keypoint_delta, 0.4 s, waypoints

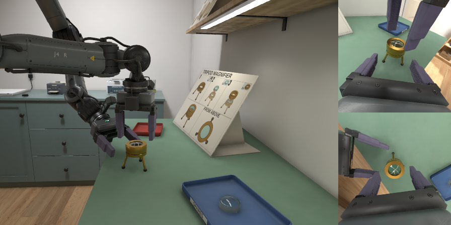R -88 216 635, 0 100 0, 99 0 -17, 80. L -128 269 671, 69 37 -62, -67 -1 -74, 90. Base. Camera 317, 1 23 97, 100 -2 0

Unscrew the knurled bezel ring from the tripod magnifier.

R500530500500500500500500500 L530519473498502500499500499 B500500500
